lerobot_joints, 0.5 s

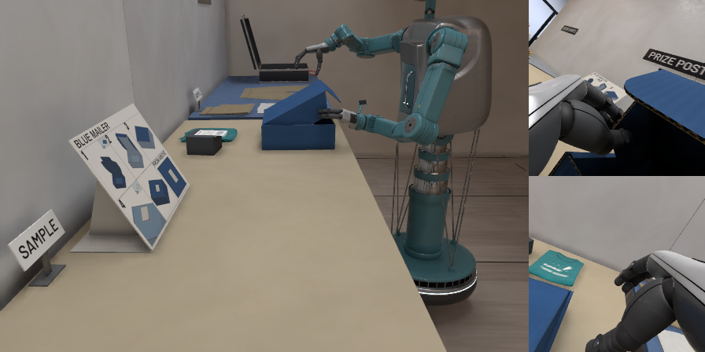R joints 71 62 -55 131 39 -77 82, 526 -227 270, 34 25 -91, 93 -24 28, 81, tips 15 -1 124, 21 95 125, 4 95 125. L joints 26 25 -72 105 -76 -93 167, 484 137 141, 97 -23 2, -21 -92 -33, 0, tips 16 -40 124, 22 -55 125, 5 -51 123. Torso joints 296. Base. Camera 614 1848 503, 5 -94 -34, -100 -5 -2
{"right_j1.pos": 71.3, "right_j2.pos": 61.9, "right_j3.pos": -55.4, "right_j4.pos": 130.9, "right_j5.pos": 39.3, "right_j6.pos": -76.8, "right_j7.pos": 82.3, "right_grip.pos": 85, "right_thumb_x.pos": 14.7, "right_thumb_y.pos": -1.5, "right_thumb_z.pos": 124.2, "right_index_x.pos": 20.9, "right_index_y.pos": 95.0, "right_index_z.pos": 124.9, "right_middle_x.pos": 4.2, "right_middle_y.pos": 94.9, "right_middle_z.pos": 124.9, "left_j1.pos": 26.5, "left_j2.pos": 25.4, "left_j3.pos": -71.5, "left_j4.pos": 105.3, "left_j5.pos": -76.3, "left_j6.pos": -93.3, "left_j7.pos": 167.3, "left_grip.pos": 0, "left_thumb_x.pos": 16.3, "left_thumb_y.pos": -40.3, "left_thumb_z.pos": 123.9, "left_index_x.pos": 22.4, "left_index_y.pos": -55.2, "left_index_z.pos": 125.0, "left_middle_x.pos": 4.5, "left_middle_y.pos": -50.8, "left_middle_z.pos": 122.7, "t1.pos": 295.8, "forward.pos": 0.0, "left.pos": 0.0, "turn_left.pos": 0.0}

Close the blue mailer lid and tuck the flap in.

{"right_j1.pos": 83.2, "right_j2.pos": 45.5, "right_j3.pos": -60.8, "right_j4.pos": 123.3, "right_j5.pos": 49.2, "right_j6.pos": -93.0, "right_j7.pos": 73.6, "right_grip.pos": 98, "right_thumb_x.pos": 14.6, "right_thumb_y.pos": -8.0, "right_thumb_z.pos": 124.2, "right_index_x.pos": 20.9, "right_index_y.pos": 101.4, "right_index_z.pos": 124.9, "right_middle_x.pos": 4.2, "right_middle_y.pos": 101.3, "right_middle_z.pos": 125.0, "left_j1.pos": 26.6, "left_j2.pos": 25.6, "left_j3.pos": -71.6, "left_j4.pos": 105.6, "left_j5.pos": -76.3, "left_j6.pos": -93.1, "left_j7.pos": 167.0, "left_grip.pos": 0, "left_thumb_x.pos": 9.3, "left_thumb_y.pos": -57.3, "left_thumb_z.pos": 115.9, "left_index_x.pos": 19.8, "left_index_y.pos": -39.6, "left_index_z.pos": 118.1, "left_middle_x.pos": 4.5, "left_middle_y.pos": -46.8, "left_middle_z.pos": 119.7, "t1.pos": 294.5, "forward.pos": 0.1, "left.pos": 0.0, "turn_left.pos": 0.0}
